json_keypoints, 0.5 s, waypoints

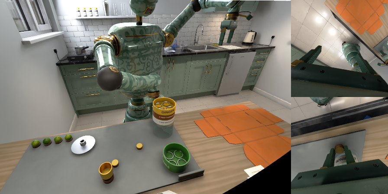R 346 -125 868, 25 -11 -96, 43 90 1, 29. L 424 392 1232, 0 0 -100, 0 -100 0, 110. Base. Camera 781 -557 1366, -66 55 -51, 64 77 -2
{"right": {"points": [315.4, -111.0, 983.5, 335.2, -146.9, 868.1, 356.6, -102.6, 868.5]}, "left": {"points": [424.0, 392.0, 1351.7, 424.3, 327.3, 1231.5, 424.1, 457.3, 1231.9]}, "base": [0.0, 0.0, 0.000]}

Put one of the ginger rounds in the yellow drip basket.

{"right": {"points": [339.3, -112.4, 1175.5, 348.9, -151.3, 1059.9, 380.8, -115.5, 1060.4]}, "left": {"points": [423.9, 392.2, 1351.7, 424.1, 327.5, 1231.6, 424.0, 457.5, 1231.9]}, "base": [0.0, 0.1, 0.000]}
